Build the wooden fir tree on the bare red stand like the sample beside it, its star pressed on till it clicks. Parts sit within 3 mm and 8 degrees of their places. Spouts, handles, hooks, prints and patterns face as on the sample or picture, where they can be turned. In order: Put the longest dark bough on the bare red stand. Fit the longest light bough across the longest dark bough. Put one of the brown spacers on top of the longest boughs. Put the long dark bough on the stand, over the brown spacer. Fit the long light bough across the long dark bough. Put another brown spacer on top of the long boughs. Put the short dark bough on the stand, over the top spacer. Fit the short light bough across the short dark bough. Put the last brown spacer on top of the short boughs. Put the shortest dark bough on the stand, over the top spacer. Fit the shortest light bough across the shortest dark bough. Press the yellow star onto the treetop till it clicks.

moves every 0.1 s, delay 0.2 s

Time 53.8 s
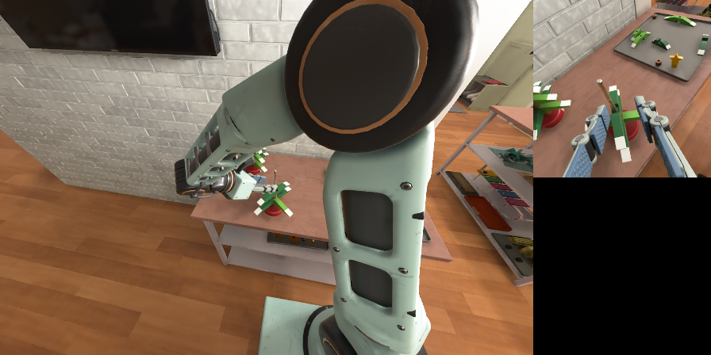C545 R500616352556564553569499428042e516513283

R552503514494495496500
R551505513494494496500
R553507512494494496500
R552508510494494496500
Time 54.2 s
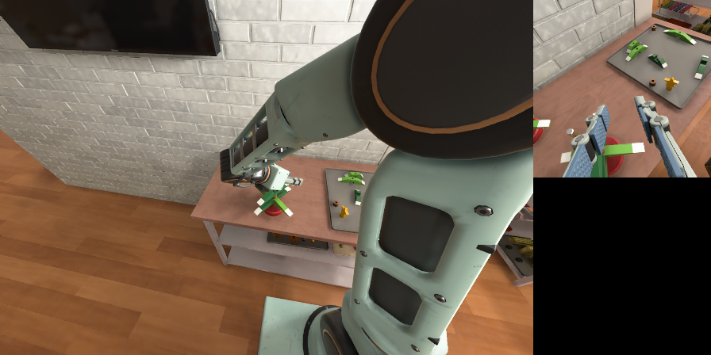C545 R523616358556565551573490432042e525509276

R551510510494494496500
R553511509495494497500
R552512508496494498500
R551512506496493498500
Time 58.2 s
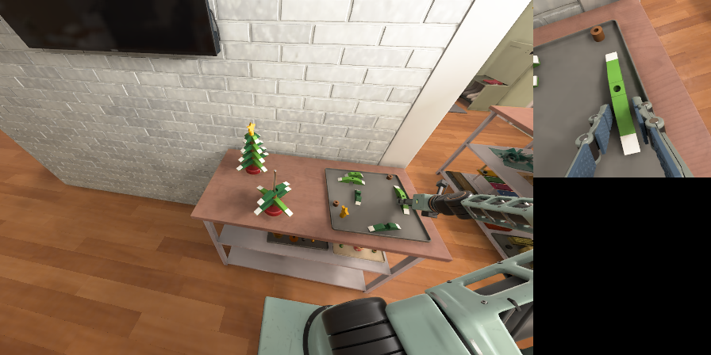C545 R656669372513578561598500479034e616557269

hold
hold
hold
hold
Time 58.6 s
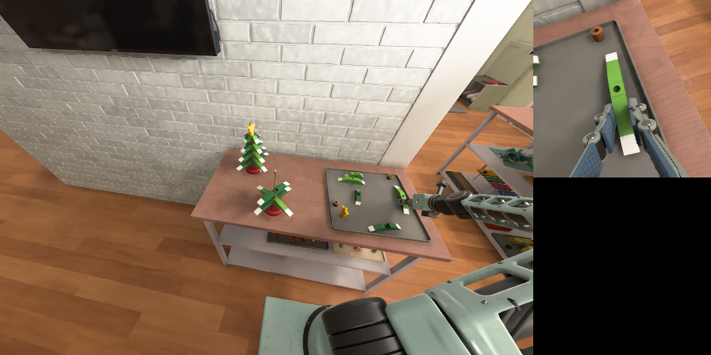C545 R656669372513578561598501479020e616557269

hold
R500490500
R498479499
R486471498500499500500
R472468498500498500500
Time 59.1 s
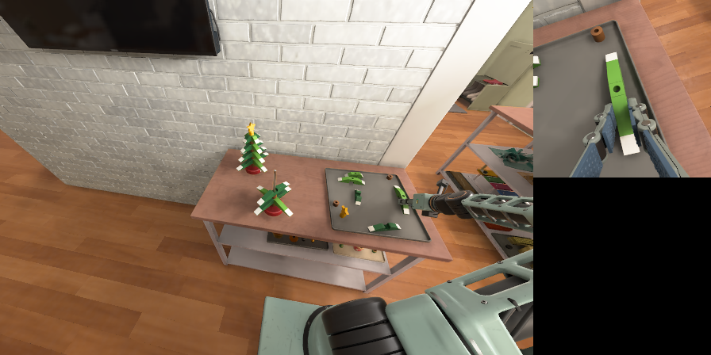C545 R656667372513578561598500479020e615556269

R462470498500495500500
R457473498500492500500e485475486
R455475497500490500500e487479484
R455476497500490501500e488482484
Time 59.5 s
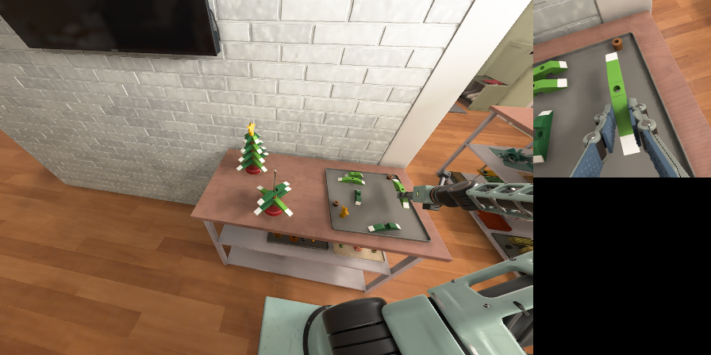C545 R646654371511578562598500482020e609543266

R454477498500489501500e488483485
R452478497500489501500e488484486
R454479498500489500500e488485487
R453479498500489500500
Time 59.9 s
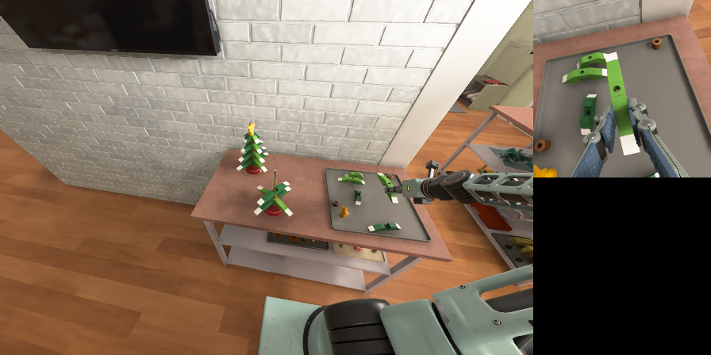C545 R626644369502578563600500497020e602534260

R452479497500489501500
R452480497500489501500
R452480497500488501500
R452481498500489501500
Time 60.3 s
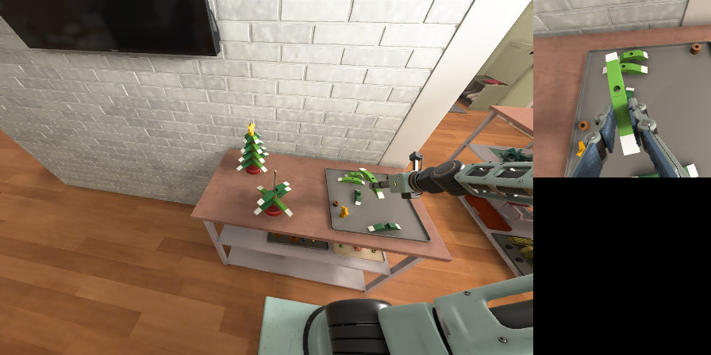C545 R606635368493578562599499512020e596527255

R451481498500489501500
R451481498500489500500e489493493
R452482497500489500500e491494493
R452483497500489501500e491494495
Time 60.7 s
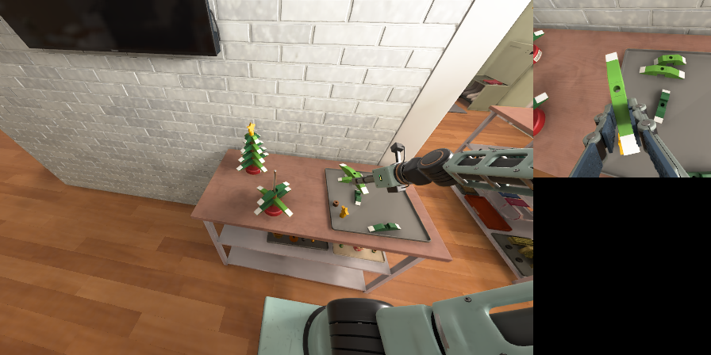C545 R585626367482578560596500528020e589522252

R452483498500489501500
R451484498500489501500
R451484497500489501500
R451485498501489501500
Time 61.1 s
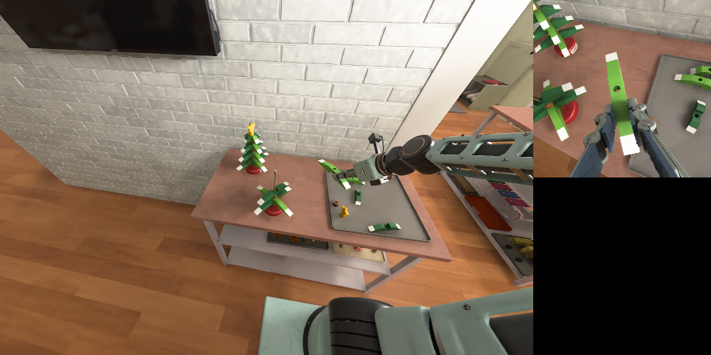C545 R564618365473578556590500543020e583518250

R450485498501489501500e494497503
R450486498500489500500e495497505
R451488497500490500500
R451489497500491501500
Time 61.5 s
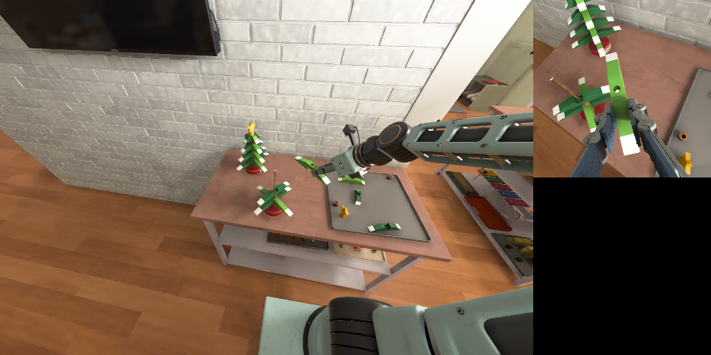C545 R542611364465578552582499557020e578515251

R455492498500494501500
R461496499500497501500
R471500498500498501500
R480501498
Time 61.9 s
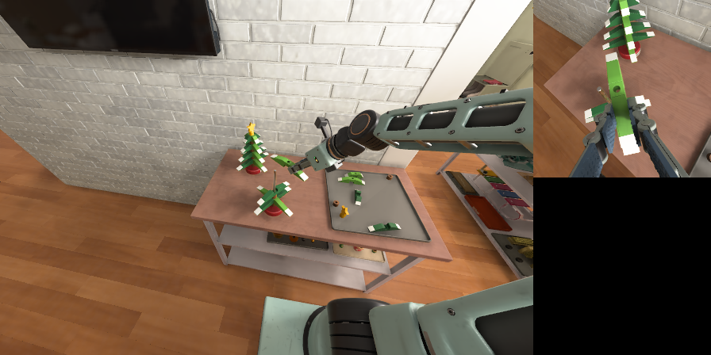C545 R521607363459578546574500567020e573513255

R491501499
hold
hold
hold
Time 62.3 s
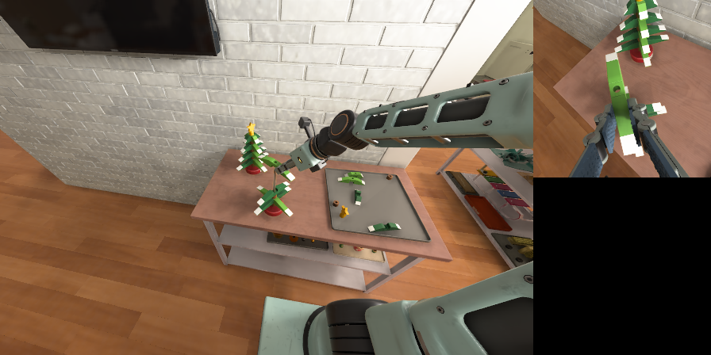C545 R512607362457578546573500568020e569511257

R500506500
R500512500
R500514501
R500512500
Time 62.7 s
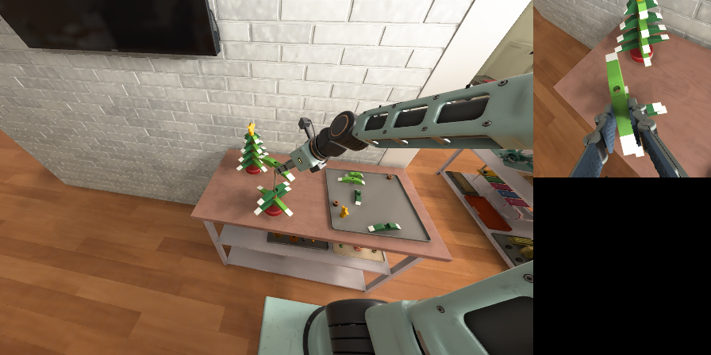C545 R512608362457578546573500568020e569511258

R500510500
R501509500
R500506500
hold
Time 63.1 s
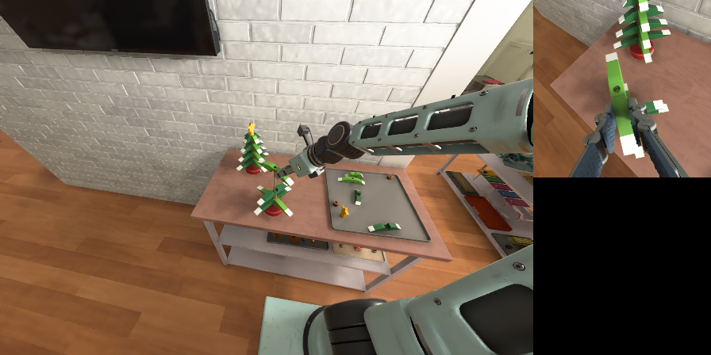C545 R512614362457578546573500568020e570512261

R499501500500500499500
hold
R500499500
R500500500
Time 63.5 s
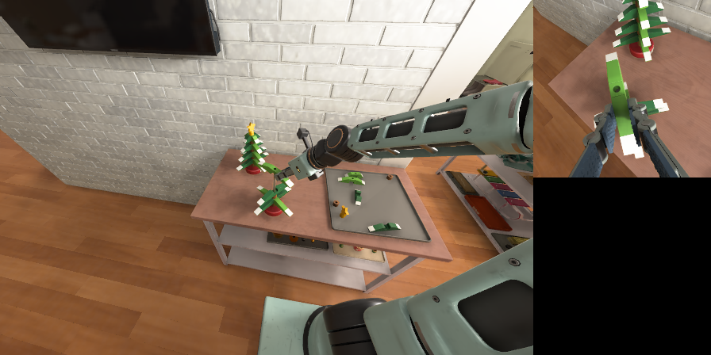C545 R512615362457578546573500568020e570512262

R500505500
R500511500
R500517500
R500522500
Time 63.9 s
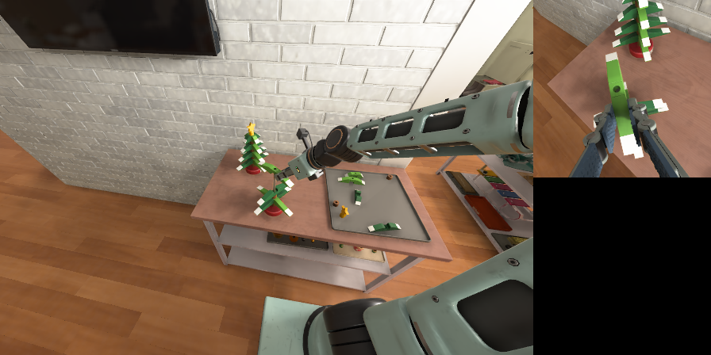C545 R512616362458578546573500568020e570512263

R500526500
R500528500
R500528500
R500527500
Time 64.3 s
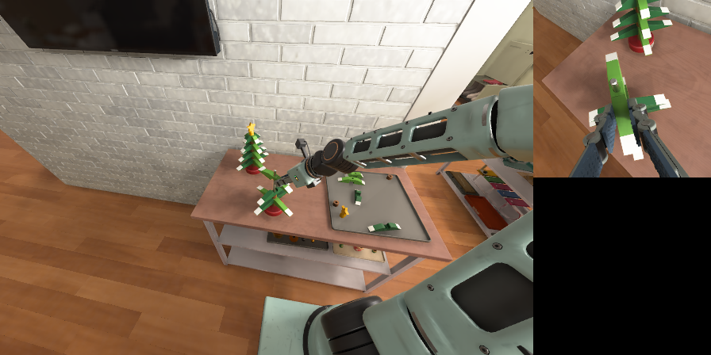C545 R512625362457578546573500568020e573515269

R500523500
R500518500
R500513500
R500510500
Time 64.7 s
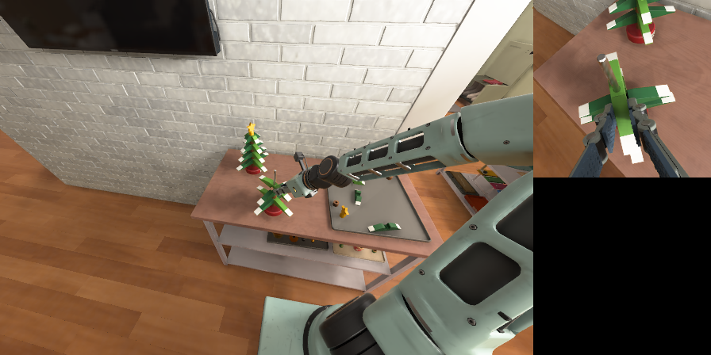C545 R512637362457578546573500568020e576519279

R500509500
R500510500
R500508500
R500505500
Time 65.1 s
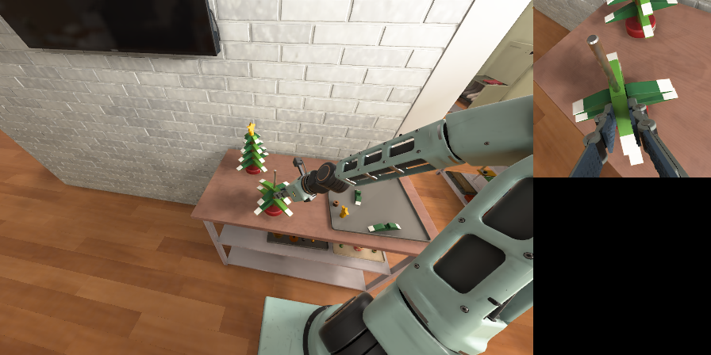C545 R512642362457578546573500568020e577522283

hold
hold
R500500500
hold
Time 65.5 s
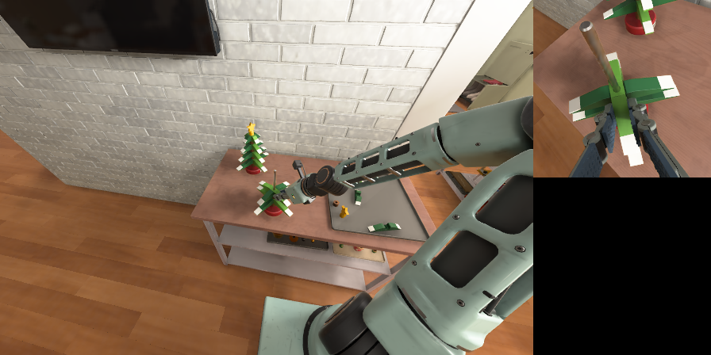C545 R512644362457578546573500568020e578523285

R500500500500500500522
hold
hold
hold
hold
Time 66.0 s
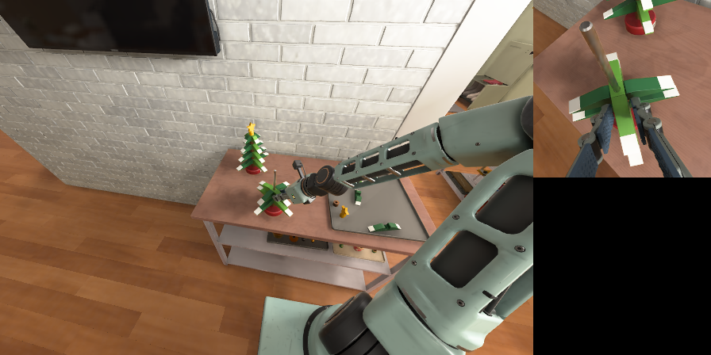C545 R512644362457578546573500568036e578523285

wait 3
R505493495
R511486490
R523479487
R533478488
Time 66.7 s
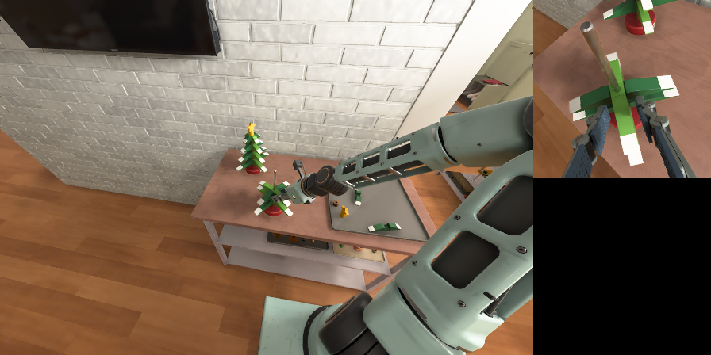C545 R512643361457578546573500568042e578522283

R543482494500503501500e522502459
R547489503500506501500e522507469
R550494509501508501500e516507477
R550497511501511501500e511505483
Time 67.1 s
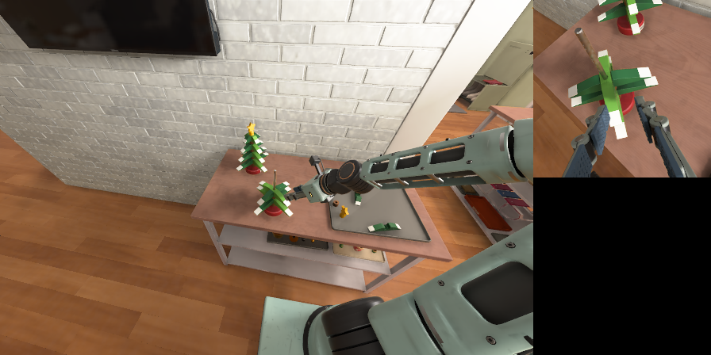C545 R526634357458578547575500567042e584520267

R550499513501513501500
R550501515501513500500
R549503515501513500500
R549503516501513500500
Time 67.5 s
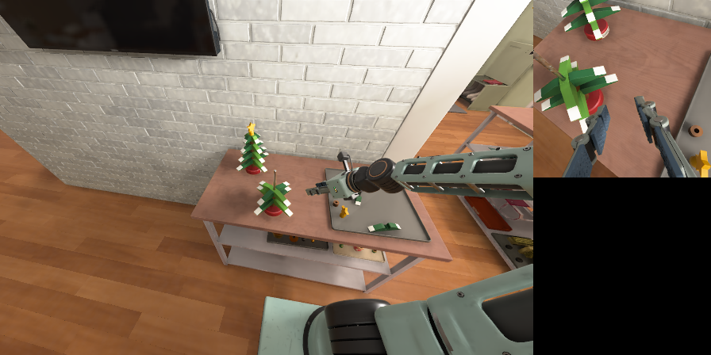C545 R548633362465577554584500554042e590523258

R549504517501513500500
R549505518501514500500
R547506519501514500500
R547506519501513500500
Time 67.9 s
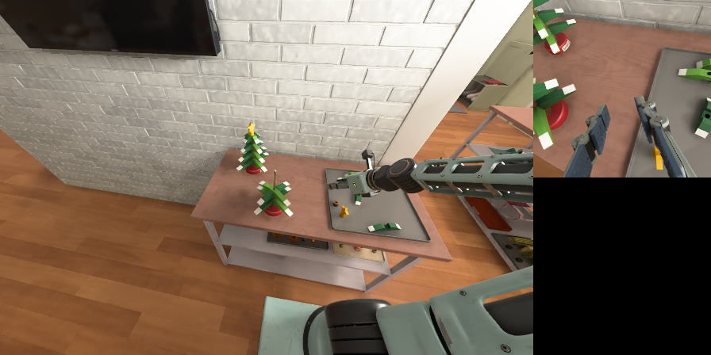C545 R569634369475576560593501538042e593526259

R548507519501513499500
R547507519502513499500
R547507520502514499500
R547508520501514500500
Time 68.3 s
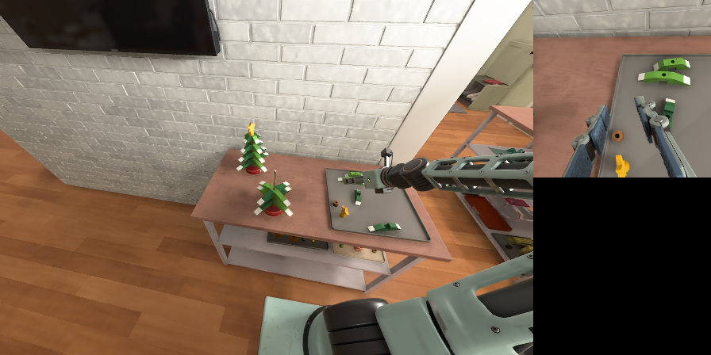C545 R590637377487575565598501519042e596529264

R546508520501513500500
R546509521501513499500
R545510521501513499500
R545510521501513499500
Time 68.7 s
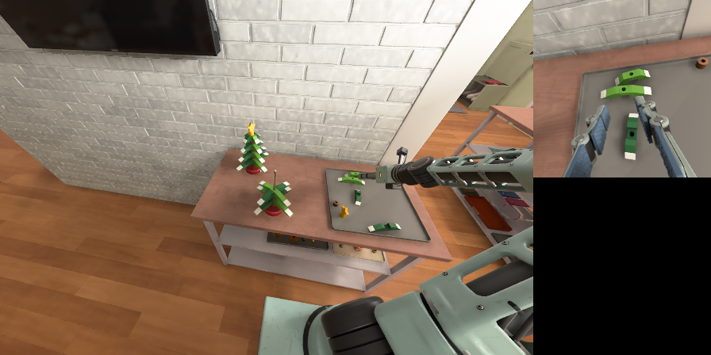C545 R611641386500573568600501499042e598533272

R545511521502514499500
R545511522502514499500
R545512522501513499500
R544513522501512499500
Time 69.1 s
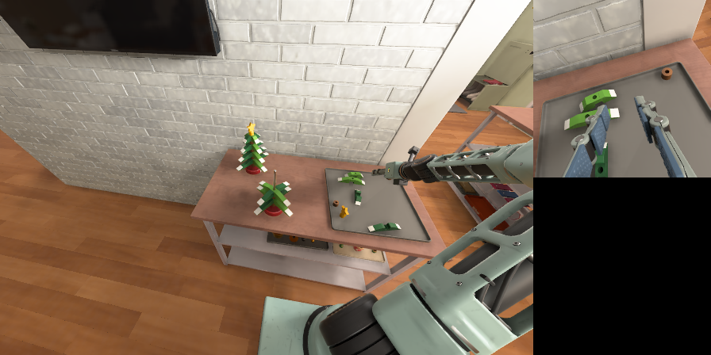C545 R630646396514572568598501480042e599539284

R540513521501509499500
R537513519501507499500e505529522
R529512515e507527515
R520510510e506521510
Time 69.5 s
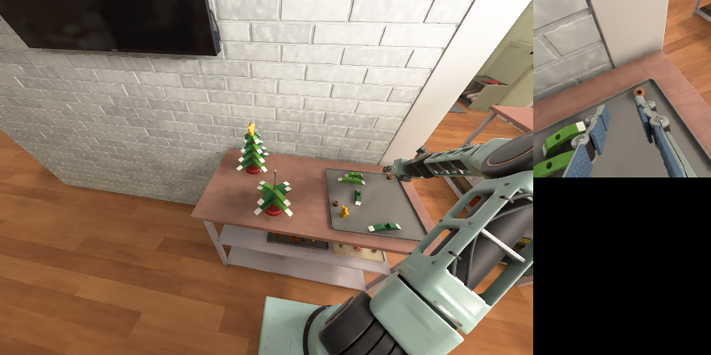C545 R649651405525572565593500464042e598549297

R510505506e503511505
Re501504502
hold
hold
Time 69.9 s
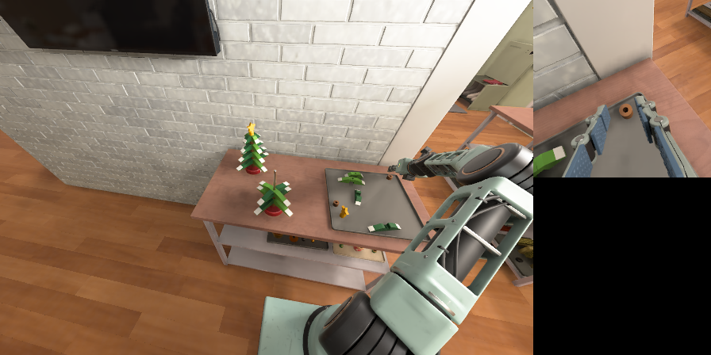C545 R659655410527571565592500461042e600558301

R501511503
R503522507
R504527509
R504525508
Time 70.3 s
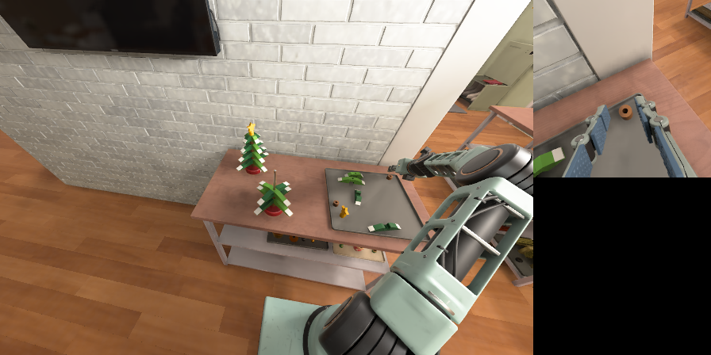C545 R659657411528571565592500461042e601559302

R503520506
R502514505
R500507502
hold
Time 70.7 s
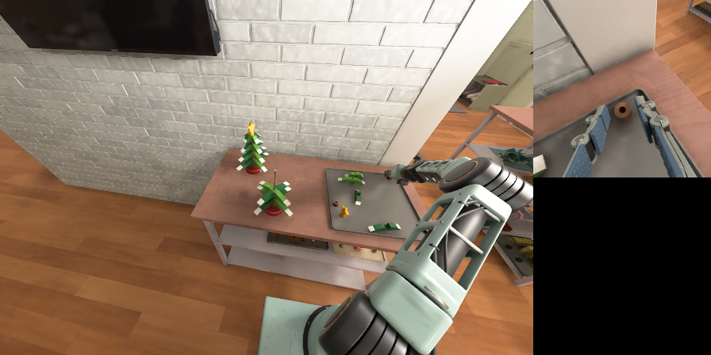C545 R661668414527571565592500461042e602569306

R500500500
R501499500500500500460
R500500500500500500460
R500500500500500500460
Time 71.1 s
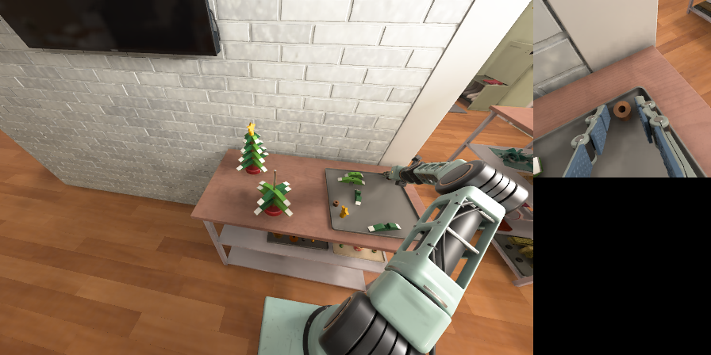C545 R661669414528571565592500461042e602571306

R500500500500500500466
hold
hold
hold
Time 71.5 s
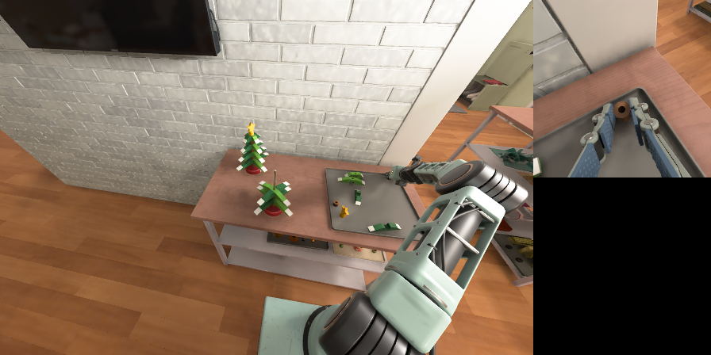C545 R661669414527571565592500461024e602571306

hold
R500490500
R498479499
R487471491
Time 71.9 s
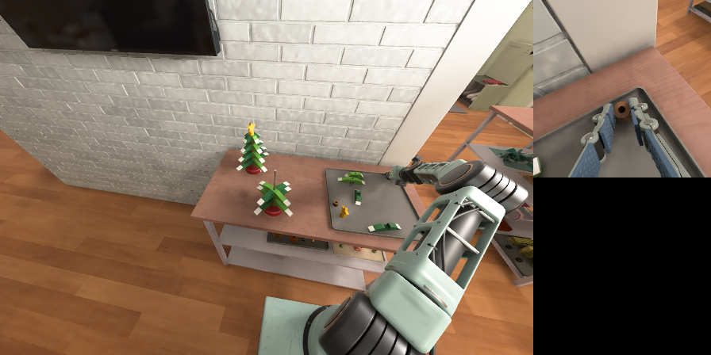C545 R661669414527571565592500461023e602571306

R475470483500501500500
R467471477
R463475475499502501500
R461478474499502501500
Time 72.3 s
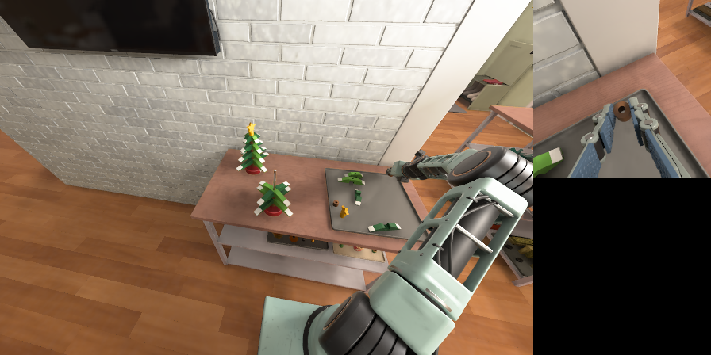C545 R655659411528571565592500460023e599558303

R460479474499502500500
R459480475499502500500
R458481477499503501500
R457481477
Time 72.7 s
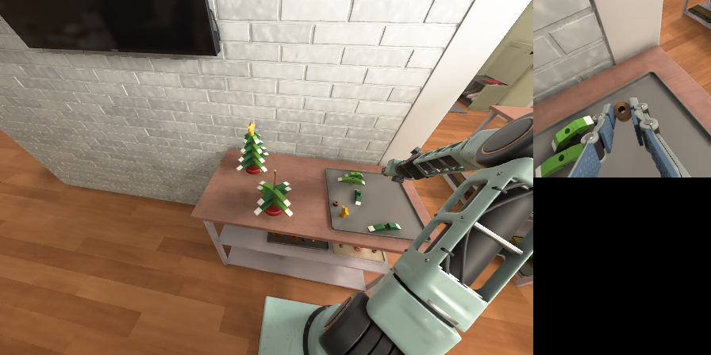C545 R639648400530571564591500458023e590539296

R456481478500502500500
R456482480500503500500
R455482481
R455483482499503501500
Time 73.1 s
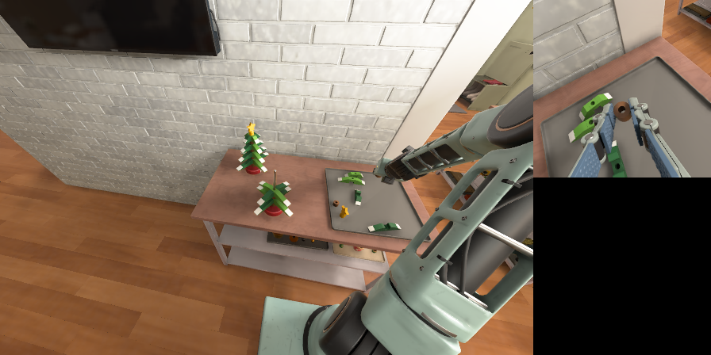C545 R621640390532571563589500454023e577525290

R454483483499503501500
R454483484499503500500
R453483485
R455484488500502500500
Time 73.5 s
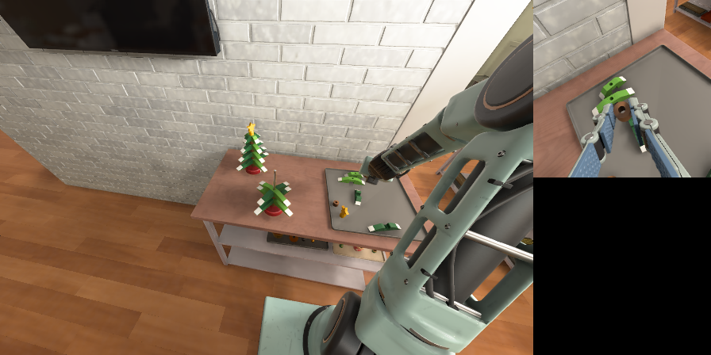C545 R601632381535571561587500451023e559515285

R456485490500503500500
R455486491
R456487491499502500500
R455486493500503500500
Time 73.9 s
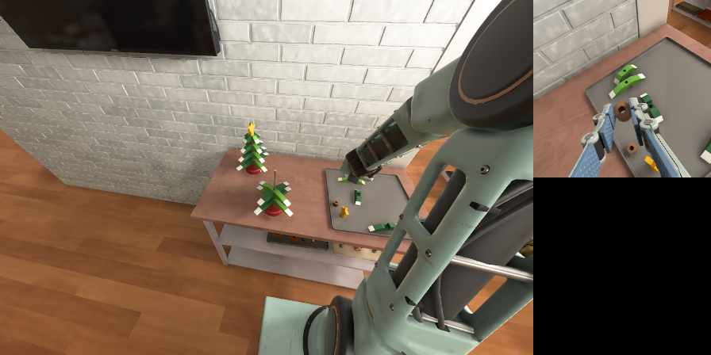C545 R582625376537571560585500448023e543509277

R452486493500503501500
R451487493
R450487495499502500500
R449487497500503500500
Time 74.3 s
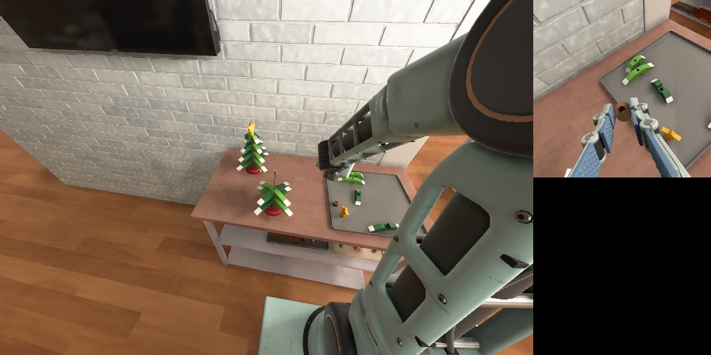C545 R562618372540571559583499445023e536507268

R450488497500503500500
R450488498500503501500
R449489499
R449490499500502500500
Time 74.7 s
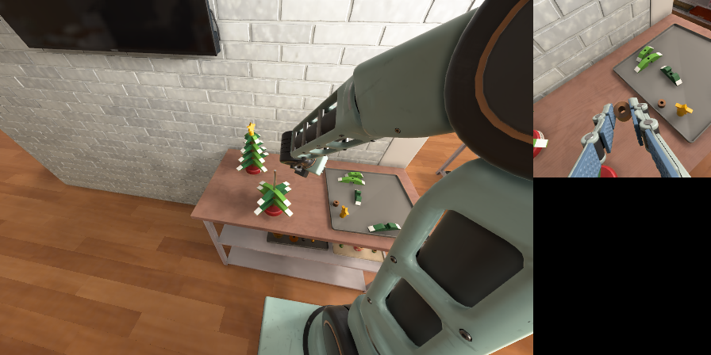C545 R540613370542571557581499442023e533506266

R450491498500502500500
R454494498
R459497498
R469500498500500500500
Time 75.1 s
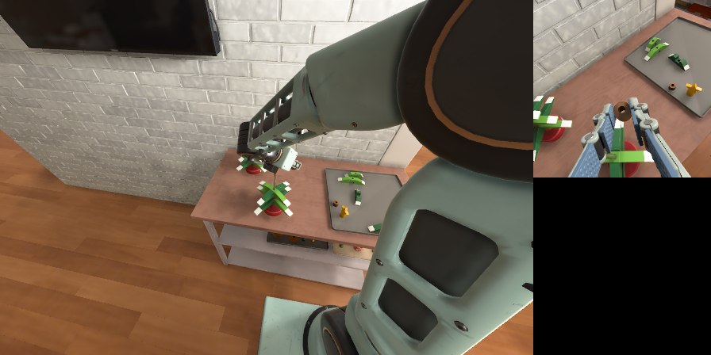C545 R519608369544571555579499439023e528507270

R480502498
R491502499
hold
R500500500
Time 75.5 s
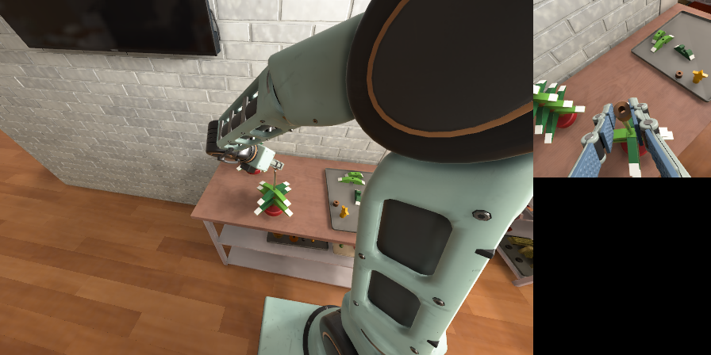C545 R505608368544571555579499438023e524509275

hold
hold
R501504500
R501509500
R500511500
